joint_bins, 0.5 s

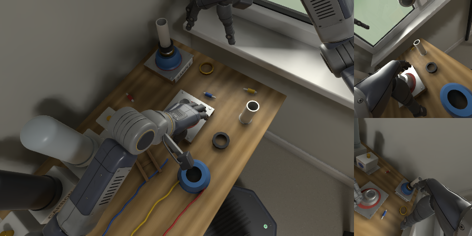R joints 33 77 -43 92 62 -100 13, 538 -147 292, 0 0 -100, 88 48 0, 96, tips 15 -12 123, 21 106 124, 4 106 125, -13 107 122, -28 104 102. L joints 38 64 -77 110 76 -73 -6, 387 10 130, -6 -1 -100, -29 96 0, 96, tips 16 20 118, 21 -114 119, 4 -115 120, -13 -115 117, -28 -110 98. Torso joints 593. Base. Camera 226 90 654, 38 -13 -91, -49 -87 -9

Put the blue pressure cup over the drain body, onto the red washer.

128 128 128 127 128 128 128 255 128 128 128 128 128 128 128 128 128 128 128 128 128 128 128 197 97 66 194 81 136 132 255 128 128 128 128 128 128 128 128 128 128 128 128 127 128 127 128 128 128 128
